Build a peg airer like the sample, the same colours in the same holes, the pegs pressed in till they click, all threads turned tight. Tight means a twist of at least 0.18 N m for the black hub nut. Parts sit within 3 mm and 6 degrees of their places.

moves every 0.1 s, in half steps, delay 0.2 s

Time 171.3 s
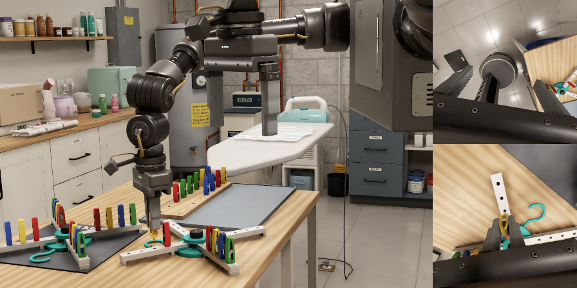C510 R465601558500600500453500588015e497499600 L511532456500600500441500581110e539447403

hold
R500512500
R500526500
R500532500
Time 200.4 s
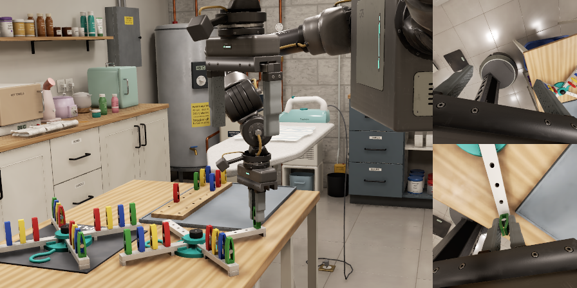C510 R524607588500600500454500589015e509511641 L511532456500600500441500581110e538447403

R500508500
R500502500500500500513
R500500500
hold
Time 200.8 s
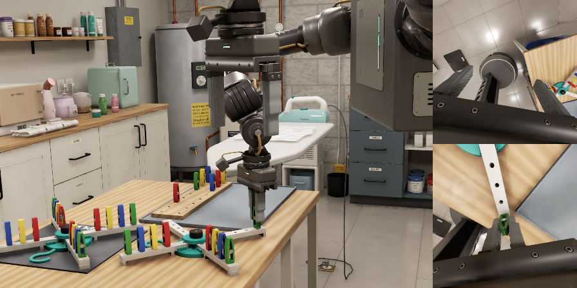C510 R523607588500600500454500589015e509511642 L511532456500600500441500581110e539447403

hold
R502494500
R502472500
R500446502500502500500
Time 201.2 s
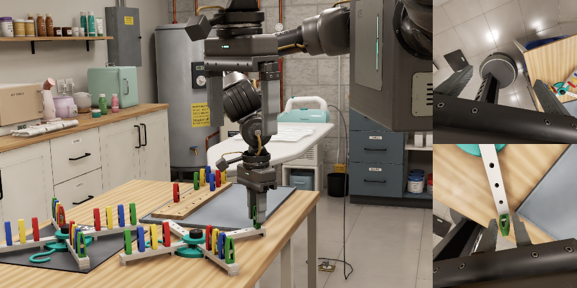C510 R523607589500600500454500589028e509511641 L511532456500600500441500581110e539447403

R495426510500506500500e496428506
R492420522500510498503e506420525
R486444553500516498500
R478476585500524500500
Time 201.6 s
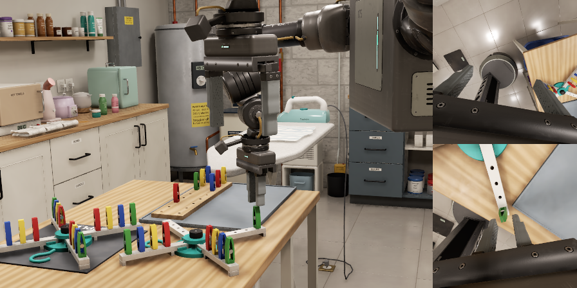C510 R523595590500600500457500590028e508502642 L511532456500600500441500581110e539447403

R470496602500526500500
R470500602500526500500
R470500602500526500500
R471500598502526500500
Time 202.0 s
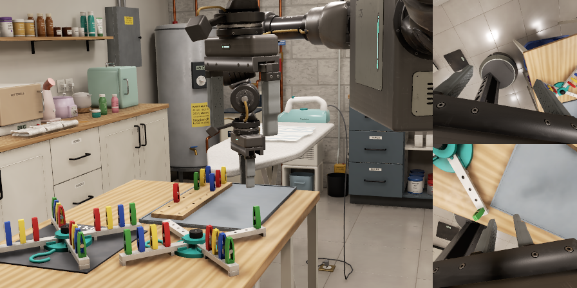C510 R517590610500600499475501597031e523494664 L511532457500600500441500581110e539447403

R469500598502526500500e568492553
R471500600500526500500e565492545
R470500602500526500500e561494541
R470500602502526500500
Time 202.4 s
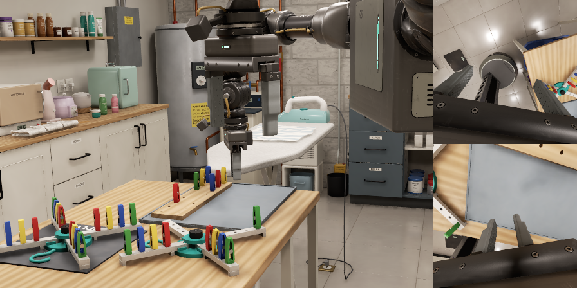C510 R511590629500600500491500600031e535493675 L511532456500600500441500581110e539447403

R469502600502526500500
R469502598500526502500
R471504598500524502500
R473506598502524500500
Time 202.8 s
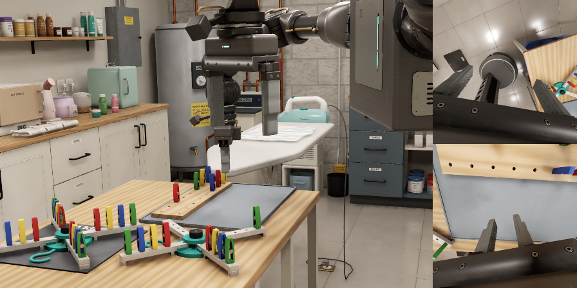C510 R505590650501600499511500599031e547493682 L511532457500600500441500581110e539447403

R471510598502526500500
R471514596502526500500
R476522578502520500500e488508493
R482526555502512500500e483508491
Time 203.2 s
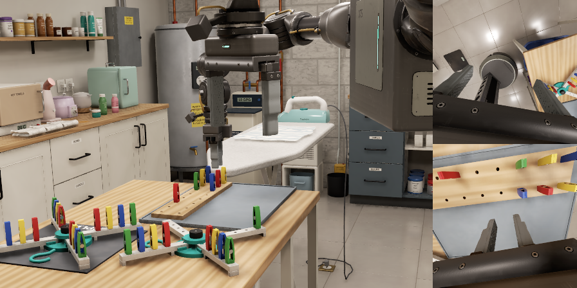C510 R498592674501600499532500595031e551495684 L511532456500600500441500581110e539447403

R490518529e486504493
hold
hold
hold
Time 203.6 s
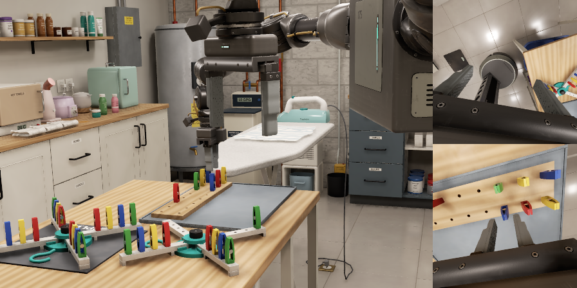C510 R495596682501600500537500593031e548495683 L511532456500600500441500581110e539447403

hold
hold
R500512500
R502524500
R502532500
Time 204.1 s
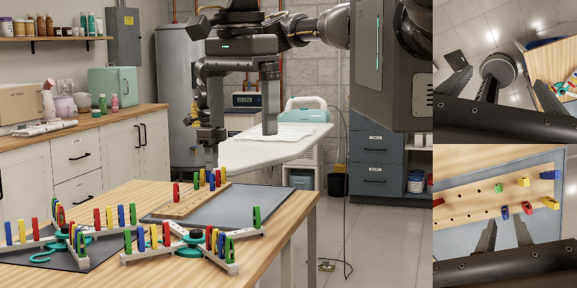C510 R495596682500600500537500593031e548496682 L511532456500600500441500581110e539447403

R500532500500500502500
R500530500
R500530500
R500526500
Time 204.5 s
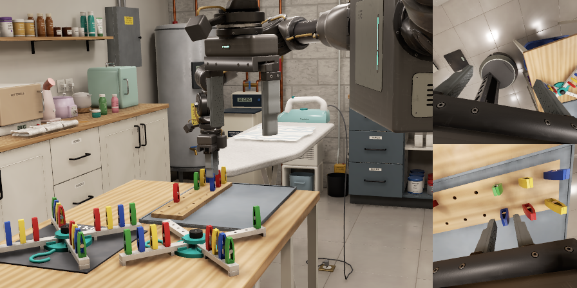C510 R496603682500600500537500593031e547499682 L511532456500600500441500581110e539447403

R500520500
hold
R500502500
hold
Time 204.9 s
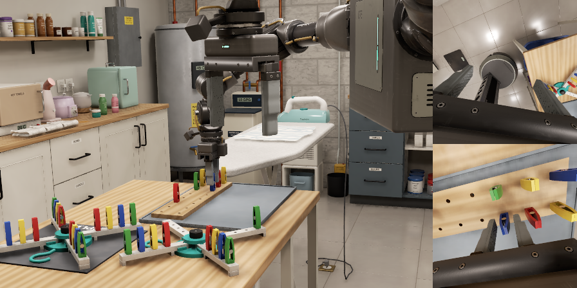C510 R496608682500600500536500593031e545501681 L511532456500600500441500581110e539447403

R502500500500500500469
hold
R500500500
hold
hold
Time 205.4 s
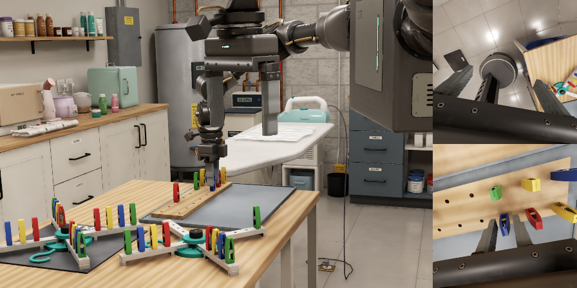C510 R496608682500600500536500593016e545502681 L511532456500600500441500581110e539447403

hold
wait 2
R500476500
R502454494500498500500
R507444464500492500500
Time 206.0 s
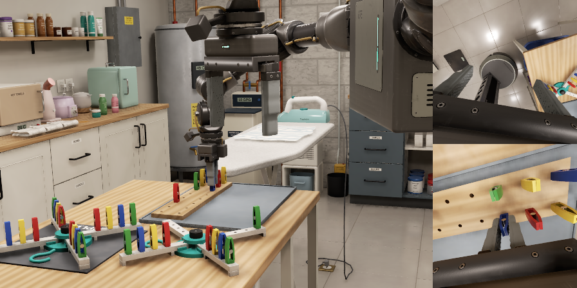C510 R496606682500600500536500593015e546501681 L511532456500600500441500581110e539447403

R515448433500486500500
R519460407500480500500
R522476393498474498500e490484497
R524486389498472498500e481486489
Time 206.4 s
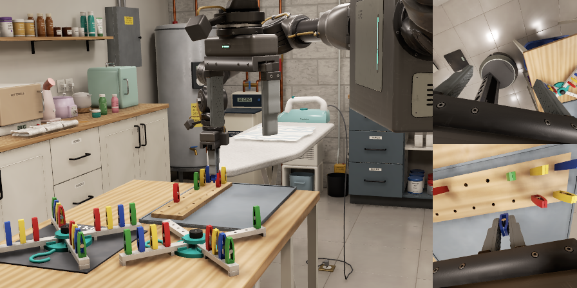C510 R498596669499600501527500596015e550496683 L511532456500600500441500581110e539447403

R524492387500470498500
R524496387500470500500
R524498385498470500500
R524498387498472500500
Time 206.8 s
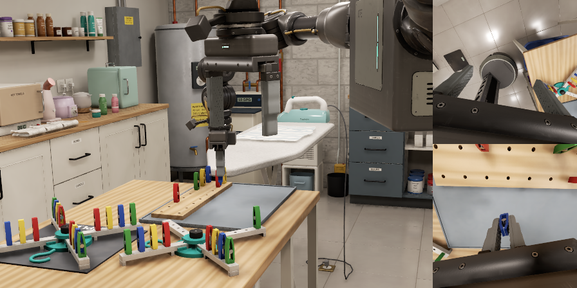C510 R503594646500600501506499600015e543494680 L511532456500600500441500581110e538447403

R524500389500472498500e433502455
R524502385500470498500e422500444
R524502387498470500500e425502432
R524504387498472500500
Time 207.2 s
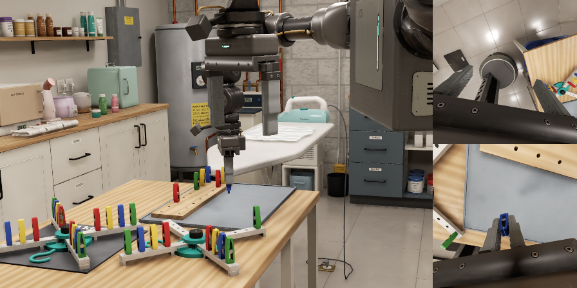C510 R509594622500600500484500599015e529495670 L511532456500600500441500581110e539447403

R524504387500472500500
R524508387500470500500
R522514393500472500500
R518526419500480498500
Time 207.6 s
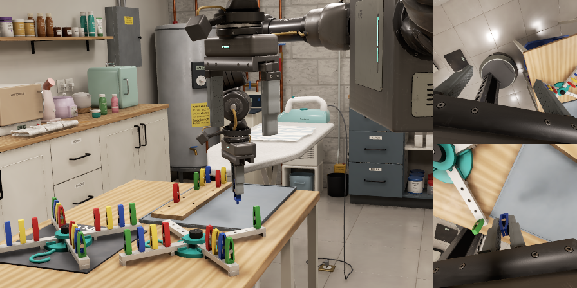C510 R514595598500600500463500593015e513498651 L511532456500600500441500581110e539447403

R512536447498488500500
R506528474498496500500
hold
hold
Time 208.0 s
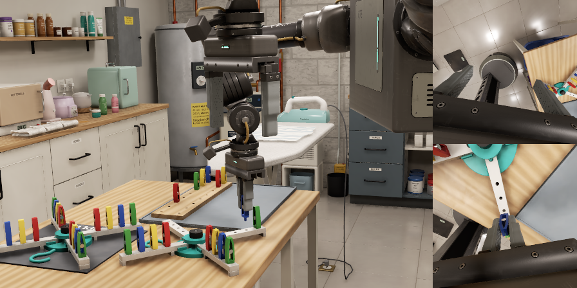C510 R517601585500600500454500589015e506504638 L511532456500600500441500581110e539447403

hold
R502506502
R502514504
R502518504
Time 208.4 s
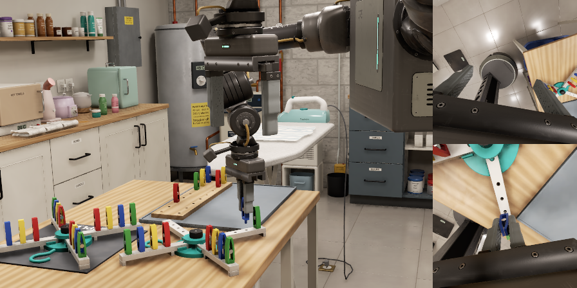C510 R517601585500600500454500589015e506505638 L511532456500600500441500581110e539447403

R502520504
R500522502e500510496
R500522500
R500522498
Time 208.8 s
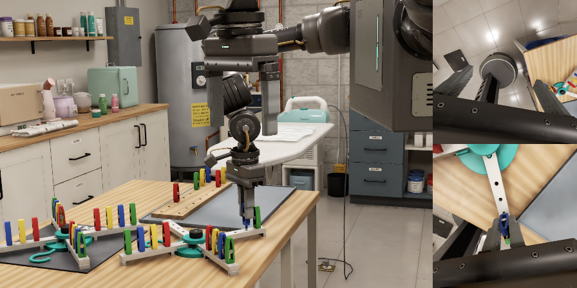C510 R517606586500600500454500589015e507508639 L511532456500600500441500581110e539447403

R500524500
R500522500
hold
hold
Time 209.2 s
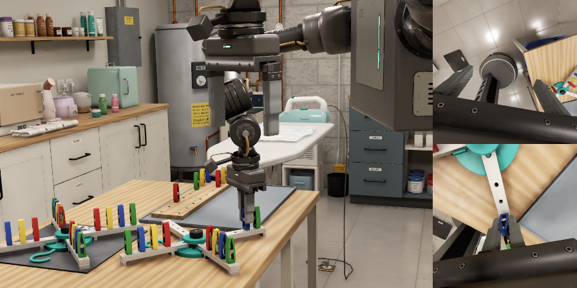C510 R517608585500600500454500589015e507509638 L511532456500600500441500581110e538447403

hold
R500508500
R500502500500500500513
R500500500
hold
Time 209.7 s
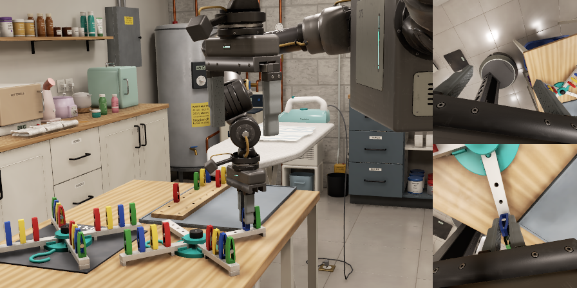C510 R517608585500600500454500589015e507509638 L511532456500600500441500581110e538447403

hold
R502494500
R502472500
R500446502500502500500
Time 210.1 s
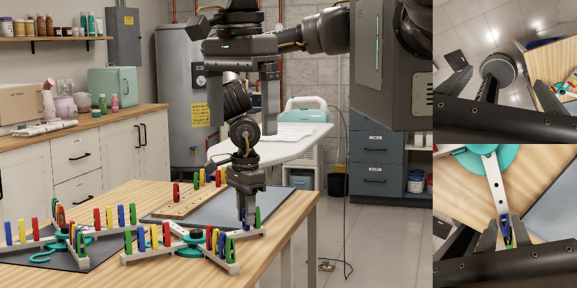C510 R517607585500600500454500589028e506509638 L511532456500600500441500581110e539447403

R497424508500504500500
R495414518500506500503
R489422543500512500500
R483442571500518498500
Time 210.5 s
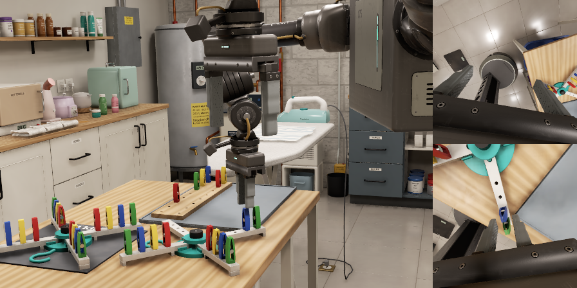C510 R517595587500600500456500590028e506501639 L511532456500600500441500581110e539447403

R479470591500522498500e560466589
R474490602500522500500e570482591
R474500604500522500500e574494586
R472500602500522500500e573498574
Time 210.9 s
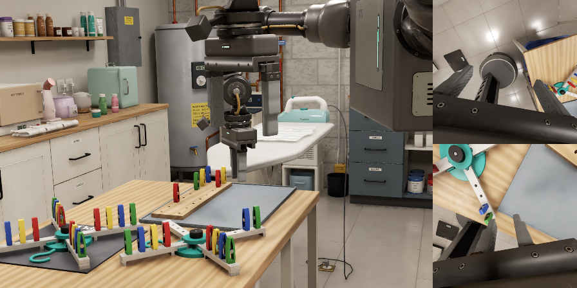C510 R512585605500600500470500596031e519489659 L511532456500600500441500581110e539447403

R475500600500520500500
R475500600500520500500
R474500602502522500500
R472500602502522500500
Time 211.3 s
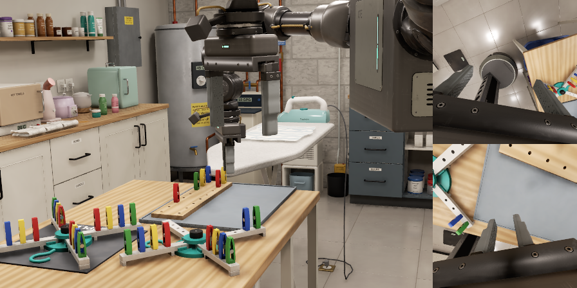C510 R506585627500600499486501599031e535489674 L511532456500600500441500581110e539447403

R472500602500520500500
R475502600500520500500e540496525
R475502600502522502500
R472502602502522502500
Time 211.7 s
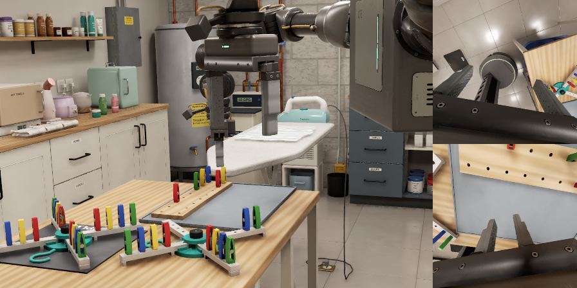C510 R501585649501600499501501600031e545490681 L511532456500600500441500581110e538447403

R474506602502520500500
R475508600502520500500
R474510602502522500500
R473514600500522500500
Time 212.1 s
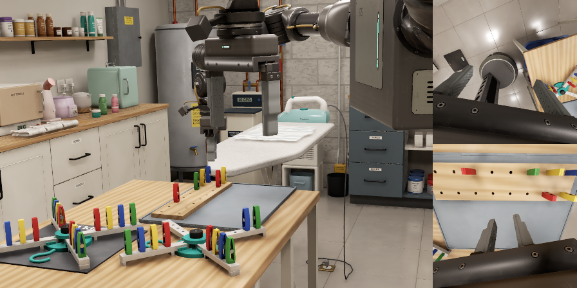C510 R495586671500600500517500599031e548491683 L511532456500600500441500581110e538447403

R473520596500520500500
R475528590502520500500
R481538573502514502500
R487544547502508502500
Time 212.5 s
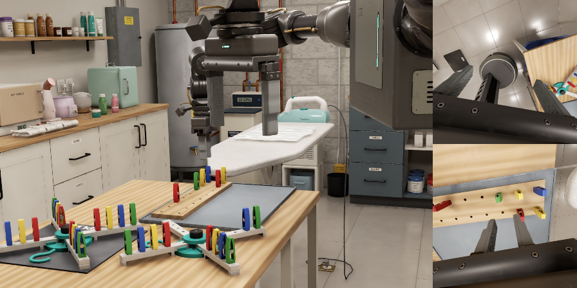C510 R490590691501600499532501595031e543494680 L511532456500600500441500581110e538447403

R492530522502504500500
hold
R500500500
hold
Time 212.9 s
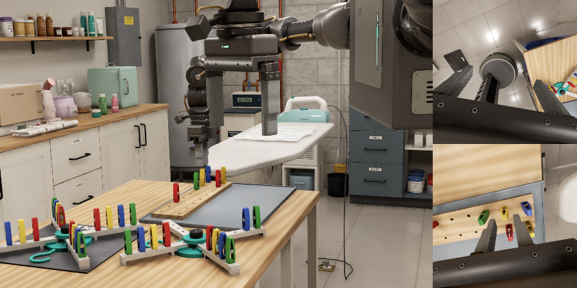C510 R488596698500600500536500593031e539499677 L511532456500600500441500581110e538447403

hold
hold
hold
R500512498
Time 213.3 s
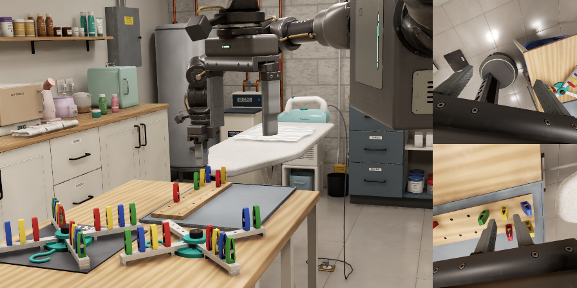C510 R488596698500600500536500593031e539499677 L511532456500600500441500581110e538447403

R500522498
R500530498
R498530500
R500532500
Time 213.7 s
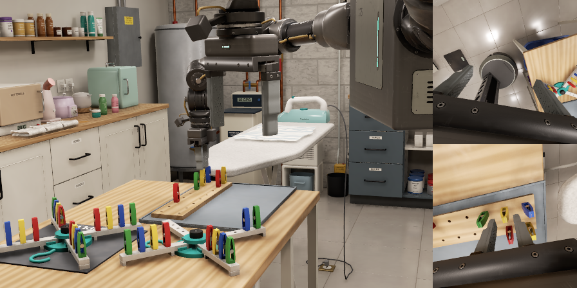C510 R488599698500600500536500593031e538500677 L511532456500600500441500581110e538447403

R500530500
R500526500
R500520500
hold
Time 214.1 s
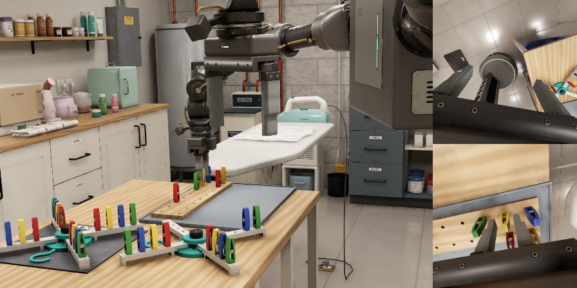C510 R488607698500600500536500593031e536506674 L511532456500600500441500581110e538447403

hold
hold
R500500500500500500469
hold
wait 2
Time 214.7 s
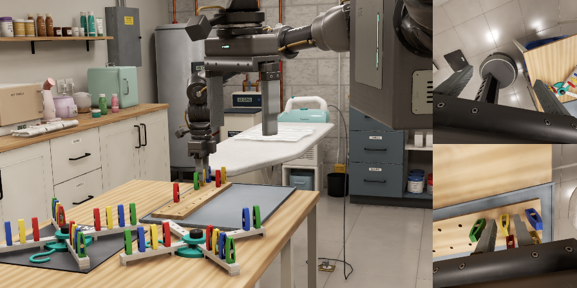C510 R488608698500600500536500593031e536506674 L511532456500600500441500581110e538447403

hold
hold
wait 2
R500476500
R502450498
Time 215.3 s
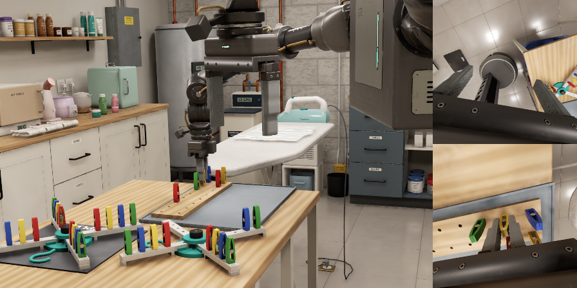C510 R488608698500600500536500593015e536507674 L511532456500600500441500581110e538447403

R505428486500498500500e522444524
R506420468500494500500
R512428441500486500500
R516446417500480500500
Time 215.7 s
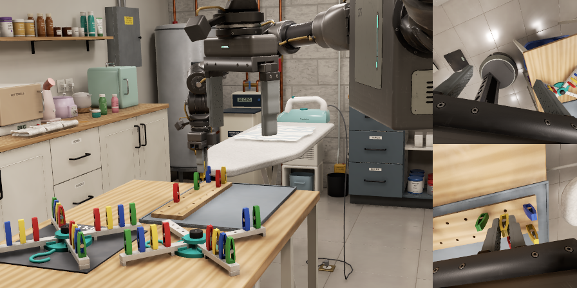C510 R488597696500600500535500594016e541496678 L511532456500600500441500581110e539447403

R519468403498478498500
R519484399498480498500
R518494395498480500500
R520500393498478500500
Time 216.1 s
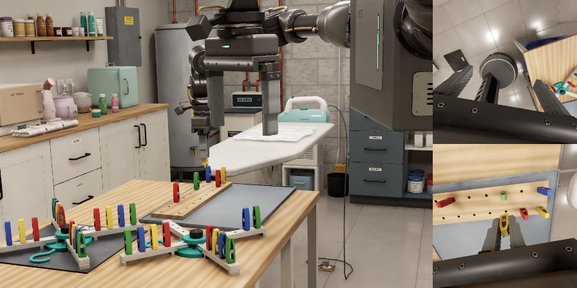C510 R491587678500600500521500598015e547491682 L511532456500600500441500581110e539447403

R522502391498478500500e481496487
R522500393500478498500e471494484
R520500393500478498500e463496479
R520500393498478500500e460494475
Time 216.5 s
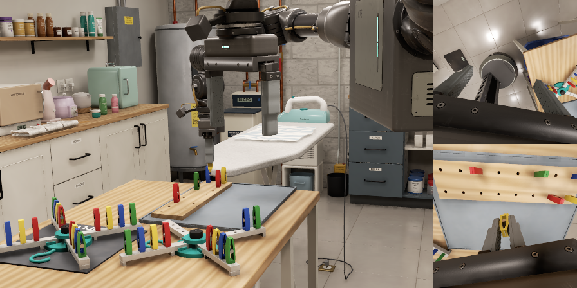C510 R496587656500600500506500600015e544490680 L511532456500600500441500581110e539448403

R522502393498478500500
R520502395500478500500
R520504395500478500500
R520504395498480500500
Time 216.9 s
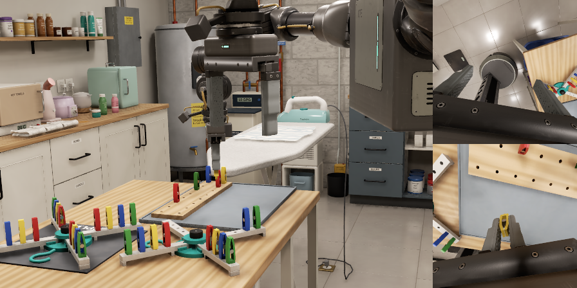C510 R500586633500600500489500599015e533490673 L511532456500600500441500581110e538447403

R520506393498480498500
R520508393500478498500e427502424
R520512395500478500500e430506417
R522516395500478500500e434514413
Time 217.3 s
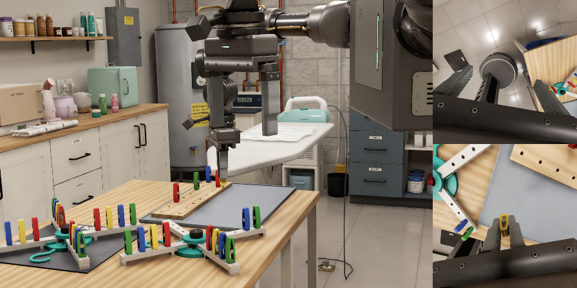C510 R505588610500600500474500597015e519491660 L511532456500600500441500581110e538447403

R519526399500478500500e439524407
R519536407498480500500
R513548437498488500500
R506552466
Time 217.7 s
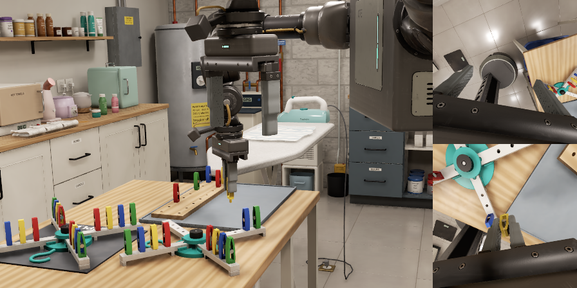C510 R509592589500600501458499591015e506496640 L511532456500600500441500581110e538447403

R503534490500498500500
hold
hold
R500500500
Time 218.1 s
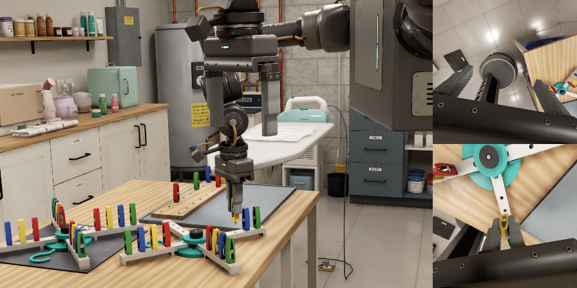C510 R510601582500600500455500589015e504503635 L511532456500600500441500581110e539447403

R500502500
R500512502
R500524502500498500500
R500528502
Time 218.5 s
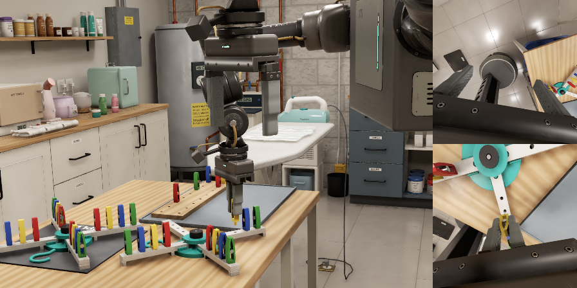C510 R510601582500600500455500589015e504504635 L511532456500600500441500581110e538447403

R498528502
R500526500
R500526502
R500524502
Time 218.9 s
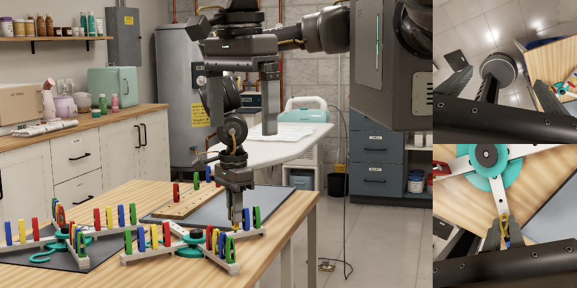C510 R510606582500600500454500589015e505508635 L511532456500600500441500581110e538447403

hold
hold
R500508502
R500502502500500500513
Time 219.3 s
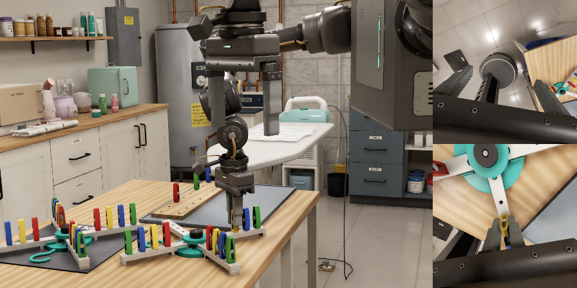C510 R510608582500600500454500589015e505508635 L511532456500600500441500581110e538447403

R500500502
hold
R502498500
R502494498
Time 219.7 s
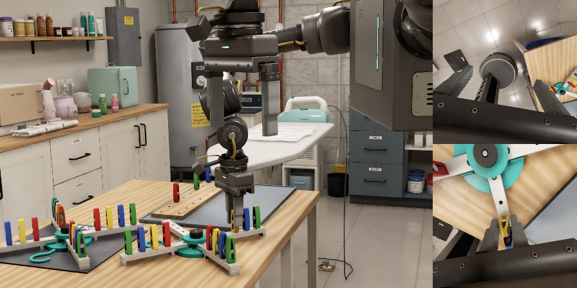C510 R510608582500600500454500589028e505509635 L511532456500600500441500581110e539447403

R500472498
R500446500
R495422508500504500500e499436512
R491414517500510500503e504424524
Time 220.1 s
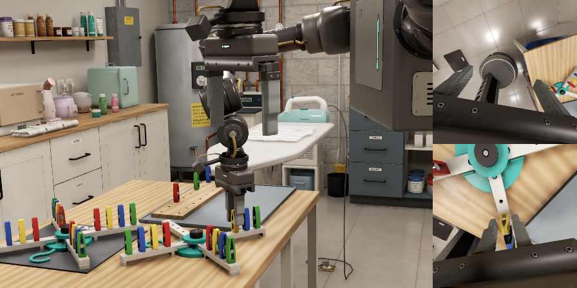C510 R510604582500600500454500589028e505504635 L511532456500600500441500581110e539447403

R479422541500520500500
R465442564500526500500
R454468583500530498500
R451490591500530498500
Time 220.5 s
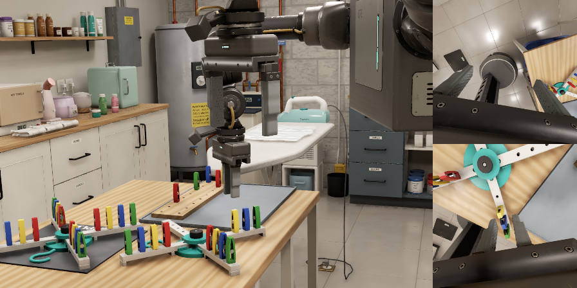C510 R507587588499600500463500593031e509491645 L511532456500600500441500581110e539447403

R449500595500530500500
R449500591500530500500
R449500591500530500500e537494543
R449500591500530502500
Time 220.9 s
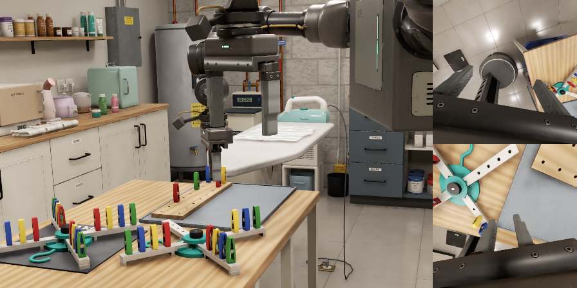C510 R496585607500600500485500599031e519490659 L511532457500600500441500581110e539447403

R449502591502530502500
R447504594502530500500
R449510593500528500500
R449514589500528500500
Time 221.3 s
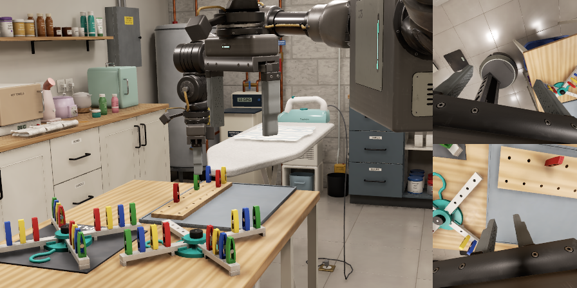C510 R485585627500600500507500600031e525489665 L511532456500600500441500581110e539447403

R452522587502530502500
R454530581502528502500
R467542562502520500500
R477546540502514500500
